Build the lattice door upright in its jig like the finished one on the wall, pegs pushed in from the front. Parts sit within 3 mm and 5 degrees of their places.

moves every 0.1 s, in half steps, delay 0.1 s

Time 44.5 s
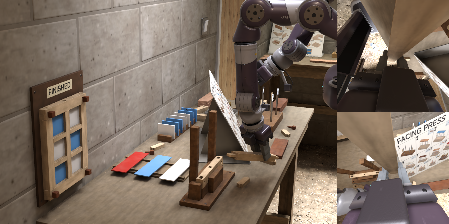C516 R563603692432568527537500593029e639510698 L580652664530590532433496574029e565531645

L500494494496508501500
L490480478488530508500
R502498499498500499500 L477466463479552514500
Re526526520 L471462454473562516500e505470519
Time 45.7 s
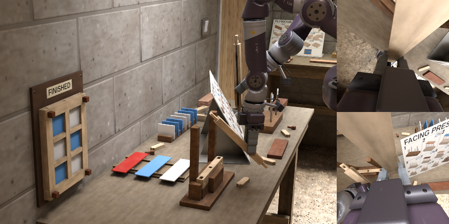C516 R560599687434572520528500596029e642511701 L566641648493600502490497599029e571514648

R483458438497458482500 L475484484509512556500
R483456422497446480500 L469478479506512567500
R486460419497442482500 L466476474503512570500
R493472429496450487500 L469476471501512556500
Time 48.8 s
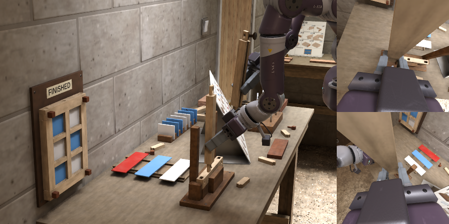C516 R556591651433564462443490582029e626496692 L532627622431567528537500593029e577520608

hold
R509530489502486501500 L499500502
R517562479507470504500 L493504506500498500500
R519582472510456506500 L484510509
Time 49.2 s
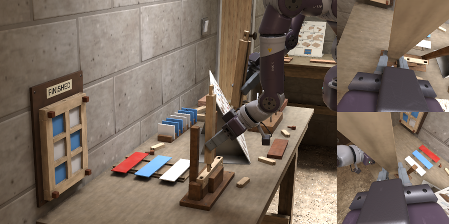C516 R556593650435564460440489580029e625497692 L532627622431567528537500593029e577520608

R523588469508446508500 L480510510
R524588468505440511500 L486506508
R527584470504440513500
R527582470500442516500
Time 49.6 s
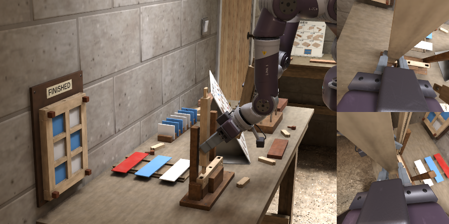C516 R559612644449564443417480552029e613511689 L528630624431567528537499593029e575522610

R527584470497444519500
R524578475497454518500
R519566480495466514500
R513538488496482507500
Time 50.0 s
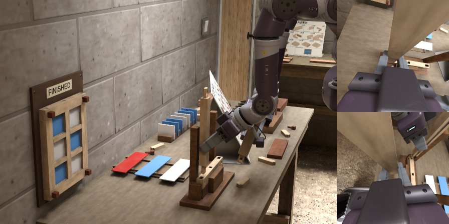C516 R564629637467559426407468517029e603531689 L528629624431567528537499593029e575522610

R508514498
hold
hold
hold
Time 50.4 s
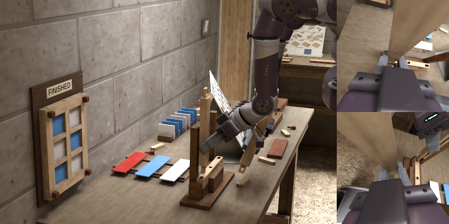C516 R565635635471556423407465510029e601537689 L528629624431567528537499593029e575522610

hold
L502498499
R500498500
hold
hold
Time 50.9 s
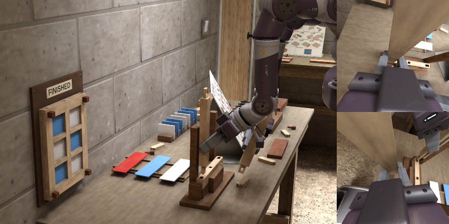C516 R564635635471556423407465510029e601537689 L528630624431567528537499593029e575522610

hold
L496504501
L492512502501502502500
L495512504
L499510502
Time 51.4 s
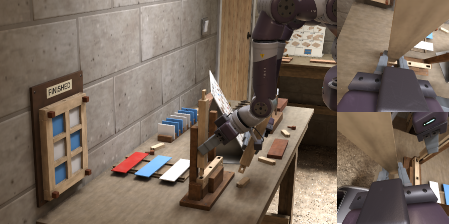C516 R564635635471556423407465510029e601537689 L527632624431567528538499593029e574524610

L502508501
L502512501
L502524499
L502536501
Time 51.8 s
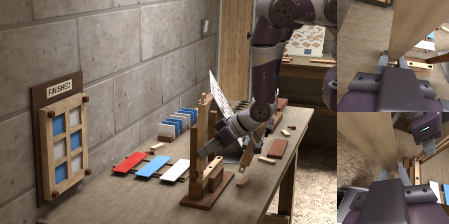C516 R565635635471556423407465510029e601537689 L527634624431566528538499593029e573527610

L502532501
L502516501
L502504501
hold
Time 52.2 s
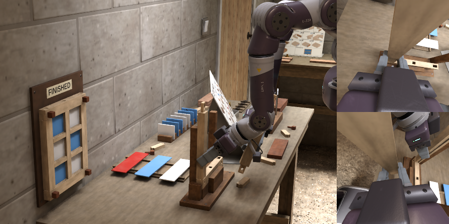C516 R564635635471556423407465510029e601537689 L526640624431566528537499593029e571533609

hold
hold
L502500501500500500519
R502498501
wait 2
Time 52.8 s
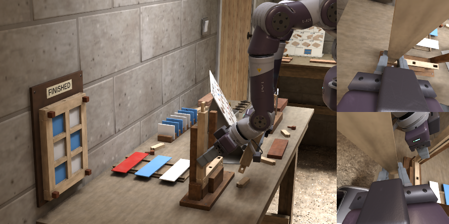C516 R565635635471556423407465510029e601537689 L526640624431566528538500593029e571533609

hold
hold
hold
hold
hold
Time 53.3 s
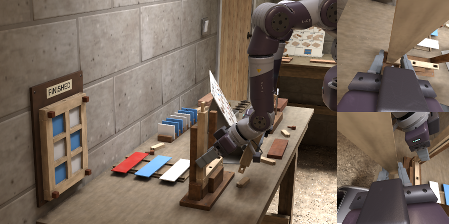C516 R564635635471556423407465510029e601537689 L526640624431566528537500593048e571533609

R497494513504514491500 L519482495
R492490523509530479500 L534468489498502501500
R491488529511544472500 L546464487483514498500
R491488529510552470500 L549470489466530499500
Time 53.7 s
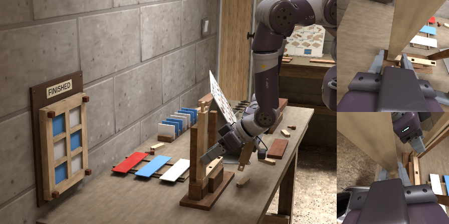C516 R563634638466562429406474523029e602534689 L531637622431567528539502592048e573530607

R490490530510556470500 L545484498460540497500
R488490530511558472500 L541498505457546495500
R488492530510560476500 L534508511458552497500
R488490532509562481500 L533514514460556497500
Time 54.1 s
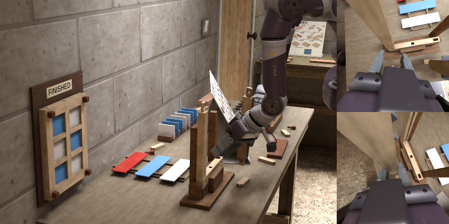C516 R560632645456575450419491559029e607525686 L540634621441576526564526572048e578522608

R490490532508564485500 L529516515464556496500
R492490531506566490500 L527516515465556495500
R490488530505566496500 L527516515468558496500
R488488532504566501500 L527516515470560496500
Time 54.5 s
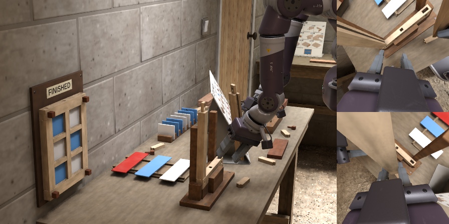C516 R558630651446581477454496589029e612521681 L546638624454585526587538530048e578520611

R489490534502566508500 L527516513472560495500
R487490535501564512500 L525516514474560497500
R485490537501564518500 L527514515476560496500
R483490536500560523500 L528514517478562496500
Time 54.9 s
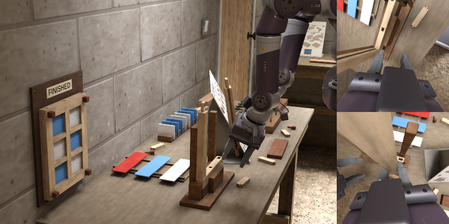C516 R554628658438578504501495600029e614521675 L551642627468591525591537481048e578521614

R476496534498552523500 L528516517482562497500
R471504529498544521500 L530518519484560496500
R467512524498526515500 L528516517486550495500
R467516517 L525514516491540496500
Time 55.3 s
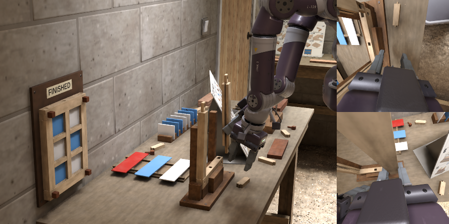C516 R548628664432569527536499593029e614528670 L556646631482595524574529439048e576522618

R480510512 L515508510496524499500
hold
hold
hold
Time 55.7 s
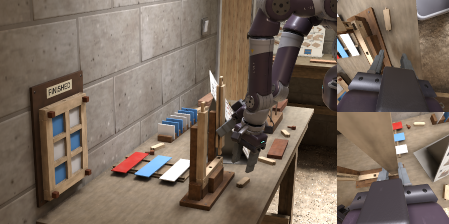C516 R544631666432568528538500593029e611532671 L558648632487596523564526428048e575523621

hold
L502498501
R501502502
R498508501499498504500
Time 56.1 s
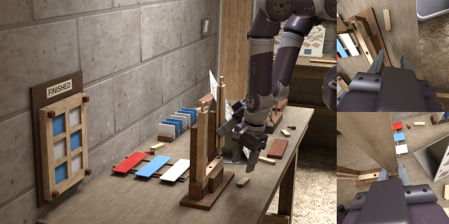C516 R544631666432568528537500593029e611532671 L559648632486596523564526428048e575523620

R498510501
R500508500499498502500
R502506501
R502508501
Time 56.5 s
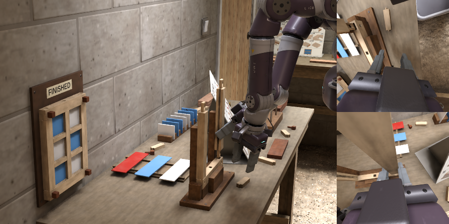C516 R544633666430567526536501593029e611534671 L559648632486596523564526428048e575523620

R502518501
R504534501
R502534501
R502524501
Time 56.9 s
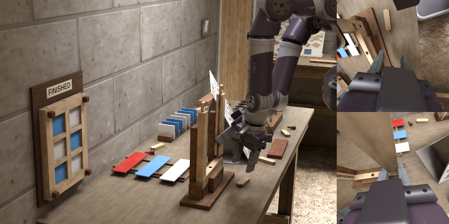C516 R544639666430566526536501593029e610538670 L559648632486596523564526428048e575523620

R502510501
R504502501
hold
hold
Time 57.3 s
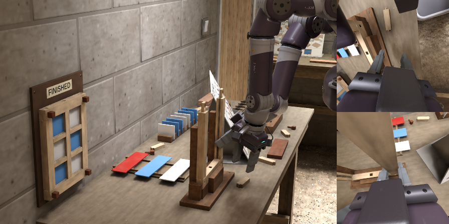C516 R544641666430566526536501593029e609541670 L559648632486596523564526428048e575523620

R502502501500500500519
hold
hold
hold
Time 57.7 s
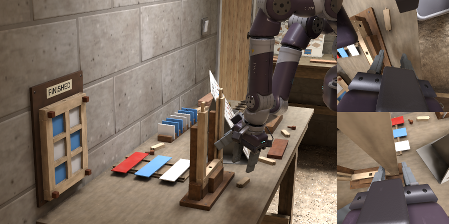C516 R544641666430566527536501593048e609542670 L559648632486596523564526428048e575523620

hold
R504496501
hold
hold
hold
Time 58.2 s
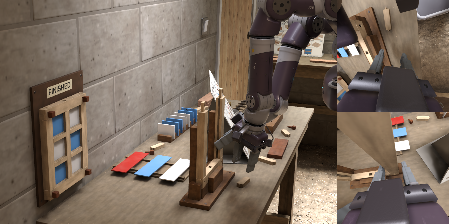C516 R544641666430566526536501593048e609542670 L559648632486596523564526428048e575523620

R519480495
R540462493499498498500 L506494500500500500486
R562444508496492495500 L525472501
R577434531492486492500 L542450501
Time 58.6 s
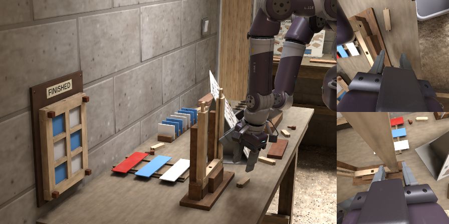C516 R549636665430567525535501594048e611537669 L559647632487596523564526428034e575523620

R577434562487486489500 L549440503
R571440586484486486500 L547444504
R566448598481484484500 L530468502
R567450600478484487500
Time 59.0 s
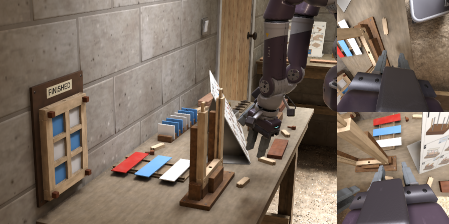C516 R564623678433574510524509597048e617516679 L568635632486596523564527428034e583512620

R564450596477486492500
R566448596479488491500
R569450601493492483500 L502496501
R569454608511496472500
